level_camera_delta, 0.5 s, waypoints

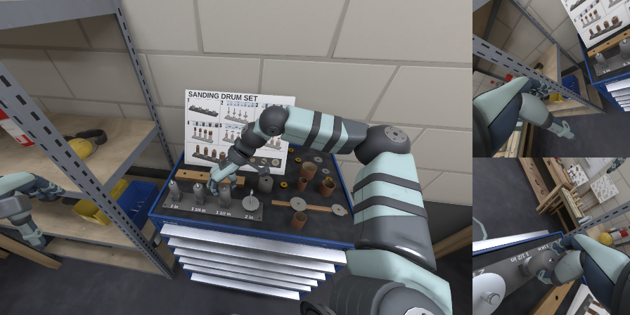R -38 452 336, 2 100 -1, -96 2 -28, 31, tips 13 17 104, 20 61 105, 5 60 105, -9 36 47. L -318 276 156, 0 100 1, 39 1 -92, 81, tips 13 10 103, 18 -89 104, 3 -89 105, -11 -90 102. Base. Camera 549, 0 68 73, 100 0 0

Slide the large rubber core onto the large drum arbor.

R500513499500500500485t500514497i499493498m500494498r500501500 L500500499 B500500500
